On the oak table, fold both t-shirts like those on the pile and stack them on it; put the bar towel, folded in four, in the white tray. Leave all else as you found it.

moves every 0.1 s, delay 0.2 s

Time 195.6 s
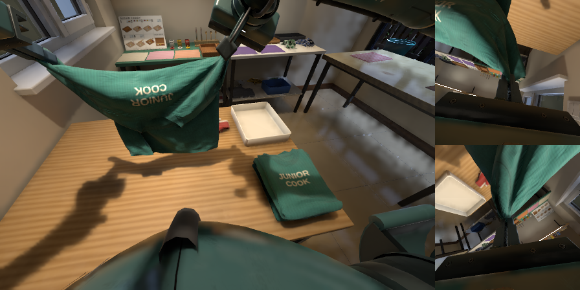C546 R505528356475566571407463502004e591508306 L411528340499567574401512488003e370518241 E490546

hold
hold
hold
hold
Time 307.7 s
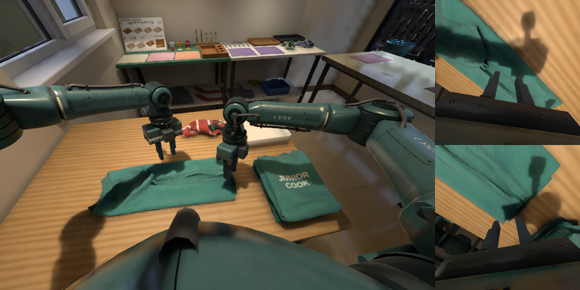C546 R511608322496597478554521581033e584551316 L456607340493598483577516562034e410533295 E490546

R501500492507515500500 L522501504501510499500
R501501492506516502500 L521501503501510499500
R502502492505516503500 L521501503501510499500
R501502492505515503500 L520502503501510499500
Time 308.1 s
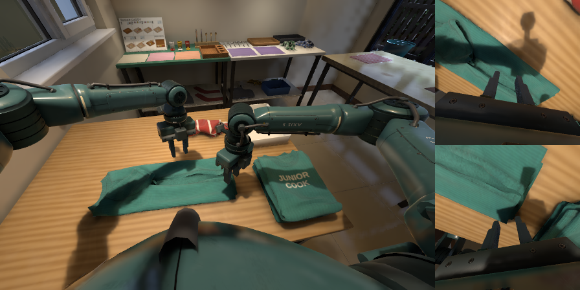C546 R512608318494599490572511569033e588549315 L466607342493599485585514550034e418534299 E490546

R501502493505515502500 L520503503501510500500
R501502493505516502500 L521503503501510500500e519500504
R502503493505516502500 L522503503501510499500e521500505
R502503494506516502500 L522504503501510499500
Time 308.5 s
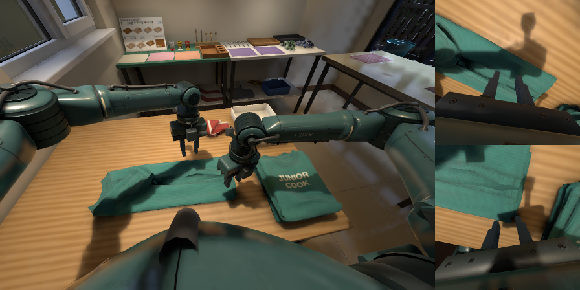C546 R512609315489599500586509551033e592550312 L475608344491599487592513537034e425535301 E490546

R501504496506516503500 L523505502501510499500
R501504496505516503500 L525505503501510499500
R501504497505516502500 L527505504501510500500
R501505499505514502500 L529506504500509500500
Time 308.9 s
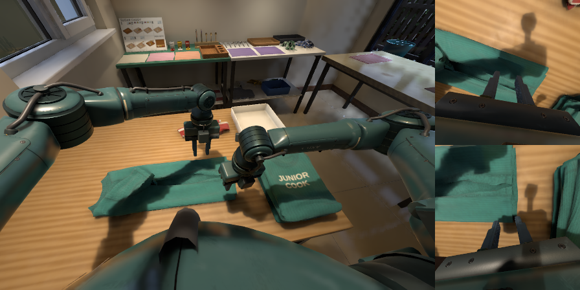C546 R513611312487598512595510529033e594553310 L485610345491599490597511522034e434537302 E490546

R501509499503508502500 L534511505500505500500
R501511499501503501500 L537516506500502501500
R500511499500500501500 L533516505
R500508500 L524513504
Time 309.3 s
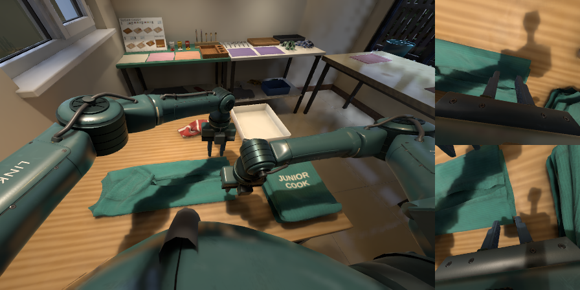C546 R513614311486597519598511514033e595556309 L499614347490599491599511512034e448541303 E490546

R500505500 L513507502
L504502501
hold
hold
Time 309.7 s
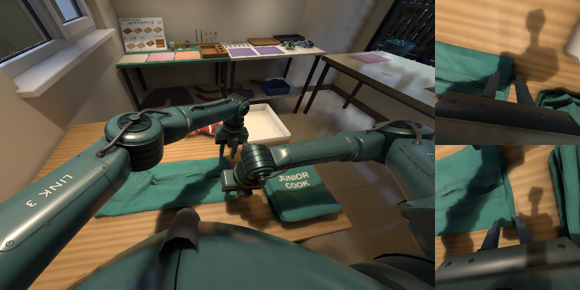C546 R513617311486597519598512514033e595558309 L508618348489599491599512511034e465547299 E490546

R500504502500500500503 L499504501501500500503
R499509503500500500507 L497509503501500500504
R498515503500500499500 L497515503500500499500
R499517503e496505501 L498518502
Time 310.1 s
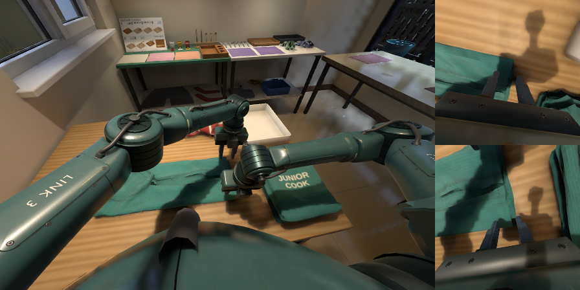C546 R513618312486597519598512514040e595558309 L507619349489599492599512511038e464548299 E490546

R500515501 L500516501500500499500
R500510500 L500512500e502513497
R500505500 L499506500
R500504500 L498503500500499500500
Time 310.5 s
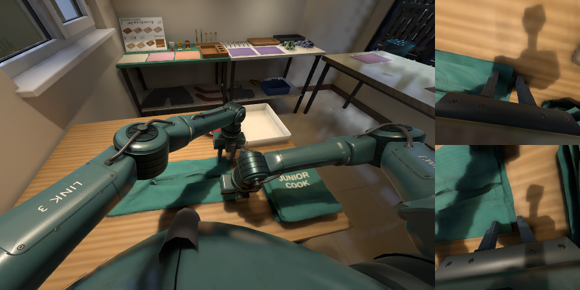C546 R513625313487597519598511514040e594560308 L507626349490599492599511511038e466552298 E490546

hold
hold
hold
hold
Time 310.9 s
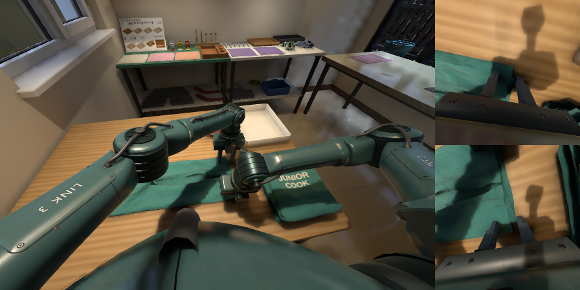C546 R513625313487597520598510514040e593561309 L507626350491599492599510512038e466554298 E490546

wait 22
R499504500499501500495 L498503500500500501496
R497504500499501500490 L497503500500500501491
R496504499500500501500 L495503500
R493503499500499502493 L494502500499500501494
R492503499 L493502500
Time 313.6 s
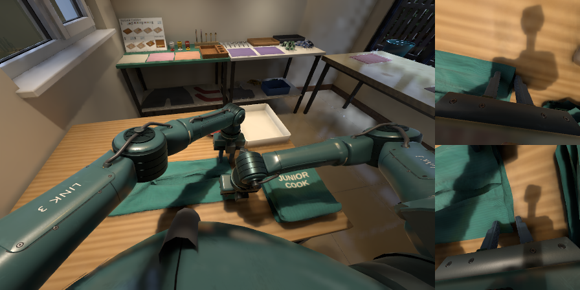C546 R513625313489597520599509513032e592561309 L507626350491599492599510512029e465554298 E490546

R493503499499500502494 L494502500500499501495
R493503499 L494502500
R494503500500500502494 L496502500500500501495
R494503500 L496502500
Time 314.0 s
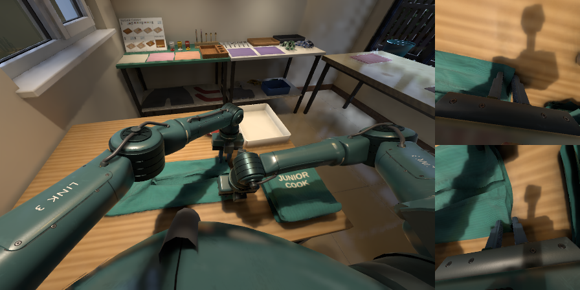C546 R512625313489597520599509513021e591561310 L505626349491599492599510512019e463554298 E490546

R495503500500500501492 L497502500500500500493
R495503500500500501492 L496502500500500500493
R497503500 L497502500
R497503499499500500495 L497502500
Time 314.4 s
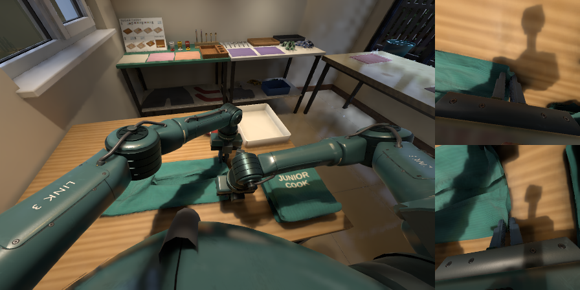C546 R510625313487597520599510513007e590562310 L504626349490599492599511512007e461554299 E490546

R497503499 L497502500
L497502500
hold
hold
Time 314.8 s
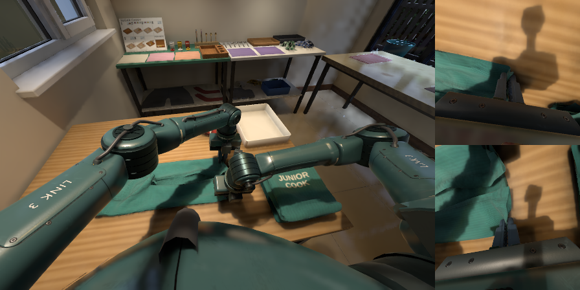C546 R508625313487597520599510513004e589562311 L503626349490599492599511512007e460554299 E490546

R500502500 L499501500
R499495499 L498494500
R497486499 L496485499
R493474499 L493473498
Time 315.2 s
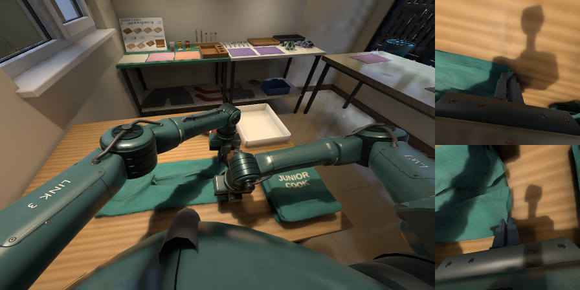C546 R508625312487597519599510513004e589562311 L503626349490599492599511512006e459554299 E490546

R491466498e491484510 L491466498500500500495
R488464497e486481512 L488464498
R485465498 L486465498499500499500
R481466497500500499500 L483466497
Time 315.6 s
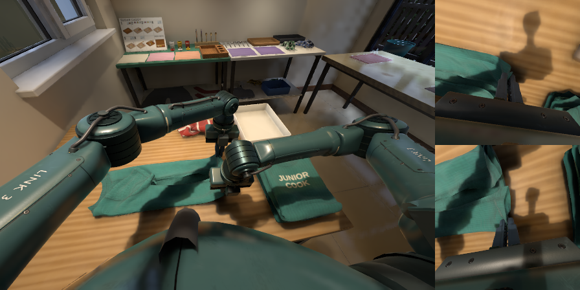C546 R505613312487597519599510514004e586558313 L500614348490599492599511512004e452548302 E490546

R479468497 L480468496500500499500
R477470496500500499500 L477471497500500498500e469481500
R476472496500501498500 L475473497500500498500
R473474496 L473474496500500498500
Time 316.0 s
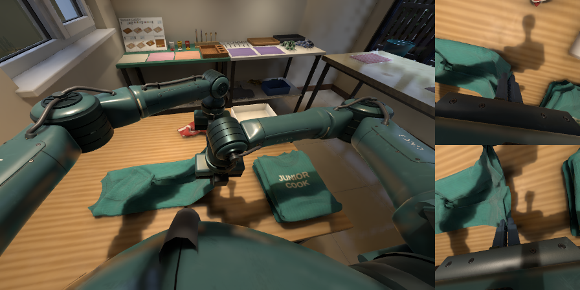C546 R497598310488597520599509514004e577551318 L492599347492599492599509512004e441540303 E490546

R472477495500500498500 L473476495
R477482496 L477482497500500499500
R483488497 L483488498500500499500
R491494499 L491494499
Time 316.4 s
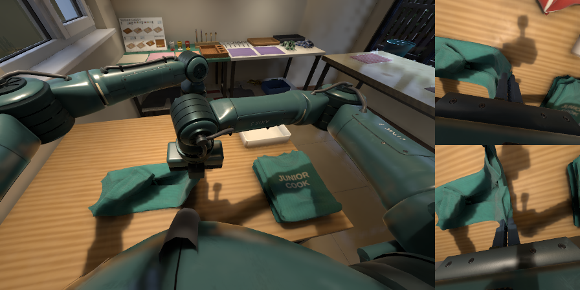C546 R486587308492598520599506513004e561545322 L480588345495600493599506512004e427533301 E490546

hold
hold
hold
hold
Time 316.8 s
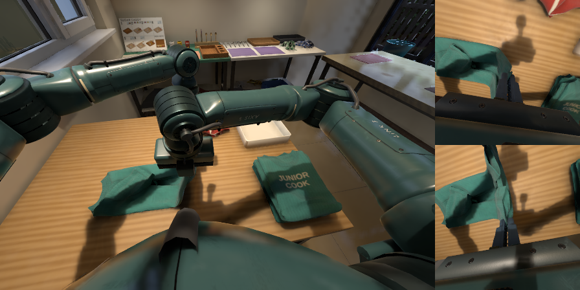C546 R482585308492598520599506513004e556543323 L477586345495600492599505512004e422532300 E490546

hold
R500500500
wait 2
B500503500
B500509500
B500517500
R499500500500500499500 B500523500
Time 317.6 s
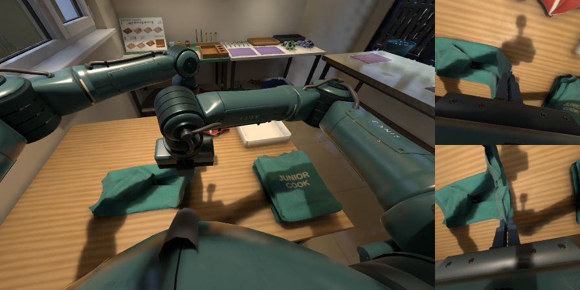C546 R482585308491598520599506513004e556543323 L477586345495600492599506512004e423532300 E490546

B500528500
B500531500
B500533500
B500533500
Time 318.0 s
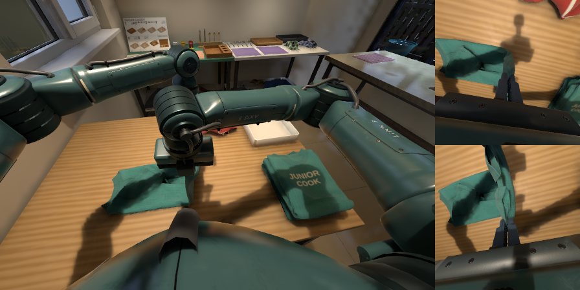C546 R482585308492598520599505513004e557543323 L477586345495600492599506512004e424532300 E490546

B500531501
B500528501
R500500500 B500523500
B500518500
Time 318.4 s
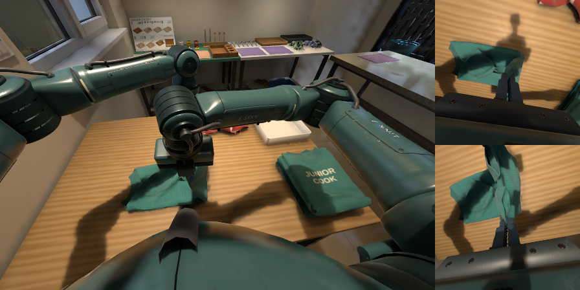C546 R482585308492598520599505513004e558543323 L477586345495600492599505512004e424532300 E490546

B500511500
hold
hold
hold
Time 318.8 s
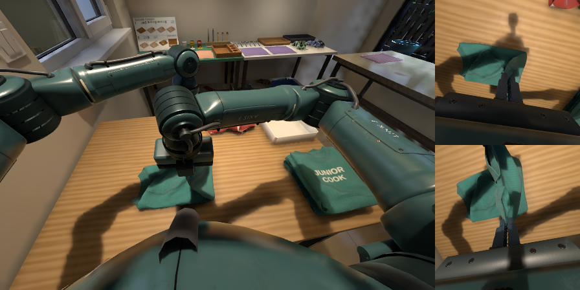C546 R482585308492598520599505513004e556543323 L477586345496600492599505512004e423532300 E490546

hold
hold
hold
hold
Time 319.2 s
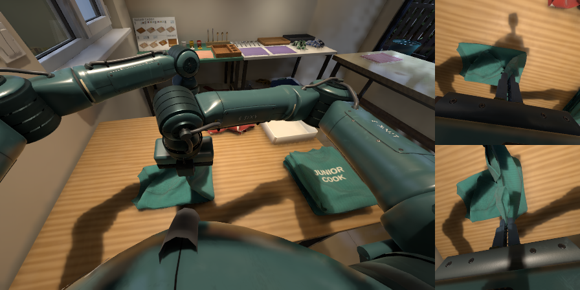C546 R482585308492598520599505513004e556543323 L477586345495600492599506512004e423532300 E490546

hold
R493500499 L493500499
R485501498500500499500 L484501498500500499500
R476502497501500498500 L476502497500499497500
R471503497501500497500 L471504497500499497500
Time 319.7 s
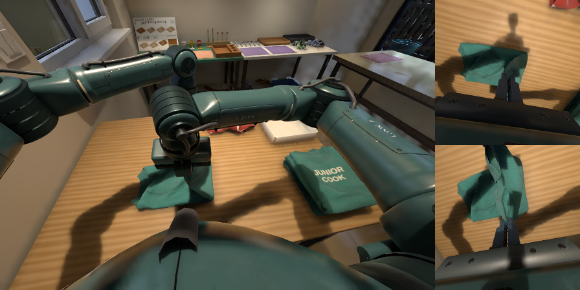C546 R480585308492598520599505513004e554543323 L474586344495600493599506512004e421532300 E490546

R471505497 L469505497500499497500
R472507496500499498500 L471506497500499497500
R474510496 L473509497
R475512496501500499500 L474513496500499499500e479504488
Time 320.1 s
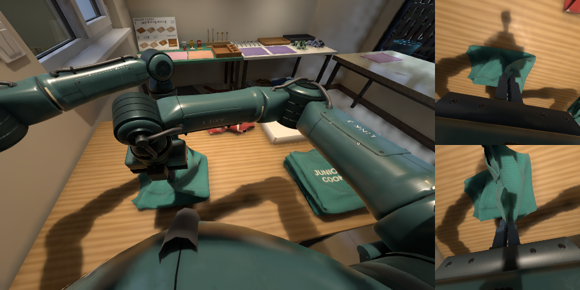C546 R468587307496598520599501513004e541542321 L462588343500600493599501513004e410534296 E490546

R477518496501500499500 L475518496e481505489
R477522496 L476522497501499499500
R479525496500499500500 L478525497
R481526497 L480526497500499499500
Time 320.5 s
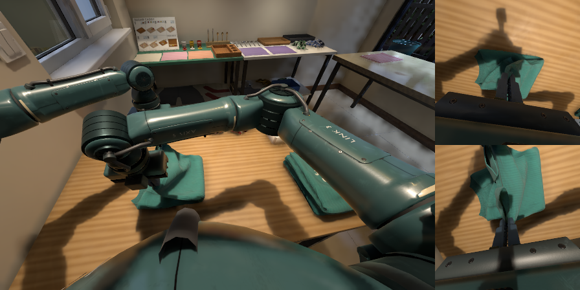C546 R457594305498598521599499514004e530544318 L451594341502600493599499514004e401537290 E490546

R483526497500499499500 L482527497
R484526497 L483527498500499499500
R485527498501499499500 L484527498
R487526498 L486527498501499499500
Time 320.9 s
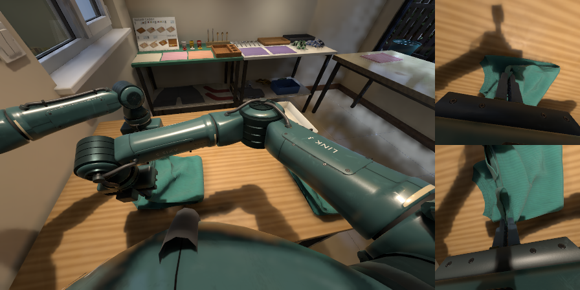C546 R449605303499598521599498515004e522549314 L442606340503600493599498515004e395542286 E490546

R491522498500499500500 L489522499
R494516499 L493516499500499499500
R497509500 L497509500e499500499
hold
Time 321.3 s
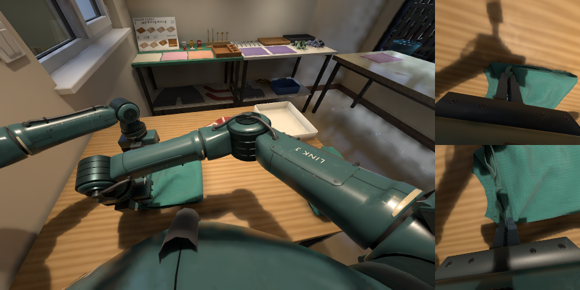C546 R444616303500598521599497517004e516554310 L437617339505600494599497517004e392548283 E490546

L500499500
hold
R500500500500500499500
hold
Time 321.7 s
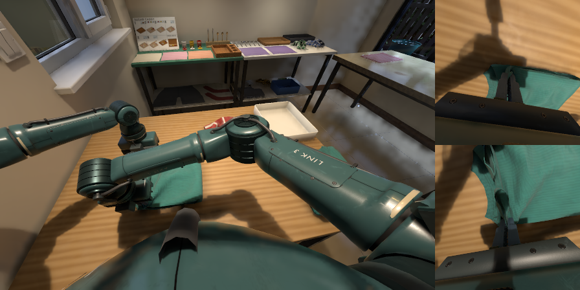C546 R443617303499598521599497517004e515555309 L436618339505600494598496517004e391548283 E490546

hold
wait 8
R499503500 L499504500
R498507500500500499500 L498507500500500499500
R498509500 L498509501
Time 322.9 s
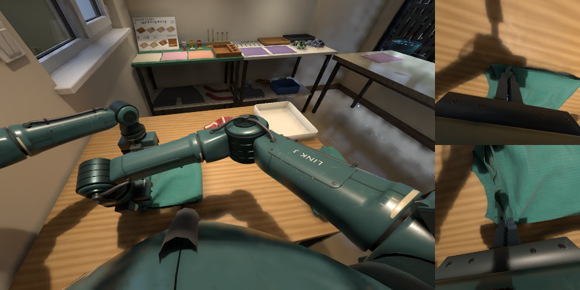C546 R443617303500598521599497517004e515555309 L436618339505600494598496517004e391548283 E490546

R498508500500500499510 L498508501501500499510
R499505500500500499504 L499505500501500499505
R499501500500500500513 L499502500500500500512
R499500500 L499500500
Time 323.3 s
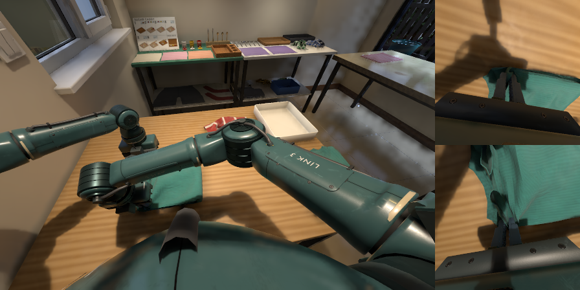C546 R442621303501598521598495517012e514556308 L435622339506600494598495517010e391549282 E490546

hold
hold
R500500500500500500507 L500500500500500500507
hold
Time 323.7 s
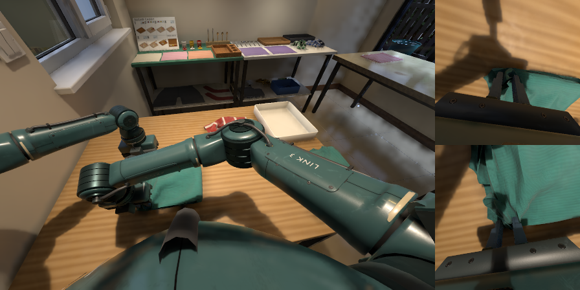C546 R442621303501598521598495517021e513557307 L435622339506600494598495517021e391550282 E490546

R499500500 L499500500
R495500499500500503500 L495500500499500503500
R491499498499499507500 L491500499499500507500
R486499498498499511500 L486499498499500511500
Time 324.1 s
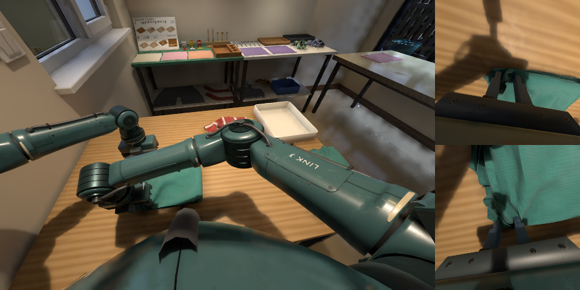C546 R442621303501598521598496517028e513557307 L434622339506600494598496517028e391550282 E490546

R483498498498499513500 L483497497498500513500
R484495498498499513500 L484494498498500513500
R488490498498498511500 L488491498498500511500
R493484499499499507500 L493485498498501507500
